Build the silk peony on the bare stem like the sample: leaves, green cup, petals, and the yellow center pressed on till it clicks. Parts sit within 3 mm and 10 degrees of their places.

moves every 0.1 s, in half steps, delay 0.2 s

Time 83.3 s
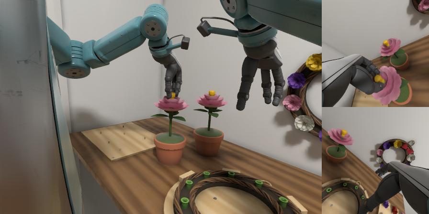C515 R552524355500600500583500556096t515488623i521606624m504606625e550500274 L509529407500600501459501409026t515473624i524433625m507432625e433506406

Li500505500m500504500
Lt500497500i500505500m500504500
Lt500497500i500500499m500504500
Lt500499500m500504500
Lt500498499i499503499m500500499
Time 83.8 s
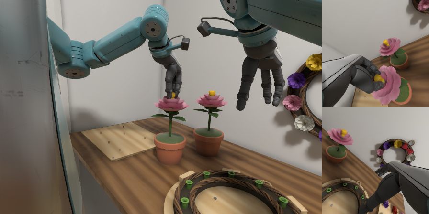C515 R552524355500600500583500556096t515488623i521606624m504606625e550500274 L509529407500600501459500409017t516470624i524438626m507437625e433506406

Lt500497499m500500499
Li500504500
hold
Lm499501500
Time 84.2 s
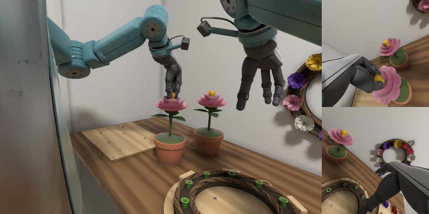C515 R552524355500600500583500556096t515488623i521606624m504606625e550500274 L509529407500600501459500409016t515469624i524438626m507437625e433506406

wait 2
L500496500
L500492500
L500492500
L500494500
hold
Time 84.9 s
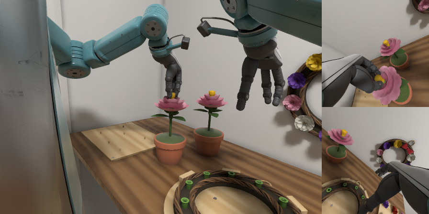C515 R552524355500600500583500556096t515488623i521606624m504606625e550500274 L509529407499600500459500409016t515469624i524438626m506438625e434505406

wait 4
Lt500498500i500502500
Lt500499500i500501500
Lt500501500i500499500m500499500
Lt500502500i500498500m500498500
Lt500503500i500497500m500497500
Lt500503500i500497500m500496500
Lt500508500i500491500m500492500
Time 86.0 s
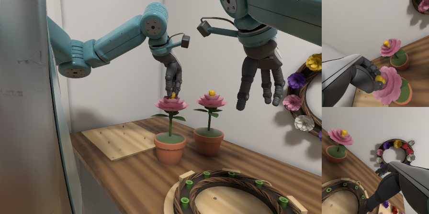C515 R552524355500600500583500556096t515488623i521606624m504606625e550500274 L509528407500600501459500409018t515470624i524437626m506437625e434505406

Lt500512500i499487499m500488500
Lt500510500
hold
Li500498500
